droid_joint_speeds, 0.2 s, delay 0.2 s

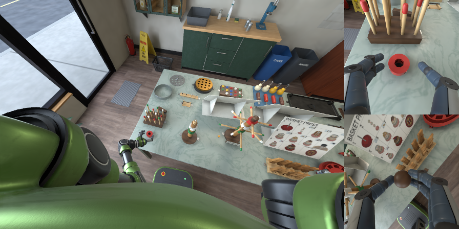R joints 88 25 80 68 -107 70, 269 -757 324, 51 -19 -84, -75 -57 -33, 28, tips 0 -23 144, 12 22 146, -12 22 146. L joints 47 -14 77 59 -89 -4, 398 284 63, 78 -15 -61, -19 -98 0, 73, tips 0 45 145, 12 -46 147, -12 -45 146. Torso joints 839. Base. Camera 96 10 1009, 49 10 -86, 20 -98 0

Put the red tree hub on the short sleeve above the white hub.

[0.00, 0.01, -0.02, 0.00, 0.00, -0.01, 0.90, 0.000, 0.000, 0.000, 0.000, 0.000, 0.000, 0.000, 0.000, 0.000, -0.06, 0.13, -0.28, 0.02, 0.10, -0.11, 0.41, 0.000, 0.023, 0.000, 0.000, -0.013, -0.005, 0.000, -0.020, 0.000, 0.000, 0.000, 0.000, 0.00]
